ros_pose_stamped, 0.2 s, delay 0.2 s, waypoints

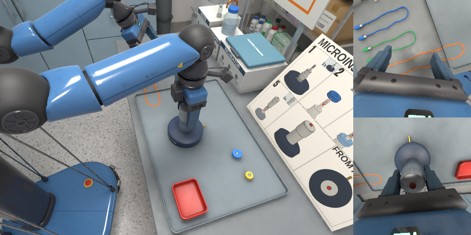R 572 87 101, 0 0 -100, 35 -94 0, 55. L 454 368 116, 49 9 -87, -22 -95 -23, 94. Camera 521 -291 564, 4 62 -79, 100 -1 4
right_pose: {position: {x: 0.5716, y: 0.0868, z: 0.1011}, orientation: {x: -0.985, y: -0.175, z: -0.001, w: 0.000}}
right_gripper: {position: 0.0553}
left_pose: {position: {x: 0.4536, y: 0.3676, z: 0.1158}, orientation: {x: -0.956, y: 0.137, z: -0.244, w: 0.084}}
left_gripper: {position: 0.0940}

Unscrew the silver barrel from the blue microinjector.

right_pose: {position: {x: 0.5724, y: 0.0858, z: 0.0999}, orientation: {x: -0.991, y: 0.131, z: -0.001, w: 0.000}}
left_pose: {position: {x: 0.4536, y: 0.3674, z: 0.1162}, orientation: {x: -0.956, y: 0.137, z: -0.244, w: 0.085}}
